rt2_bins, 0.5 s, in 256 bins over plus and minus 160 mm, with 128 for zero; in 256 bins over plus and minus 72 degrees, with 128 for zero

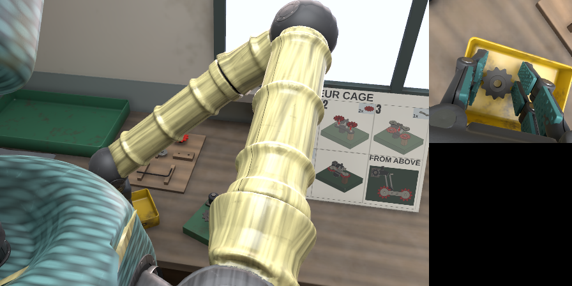R 588 131 41, 35 21 -91, 52 -86 0, 45. Camera -182 -251 897, 77 12 -62, 15 -99 -1

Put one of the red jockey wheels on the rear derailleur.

0 128 128 124 128 128 128 118
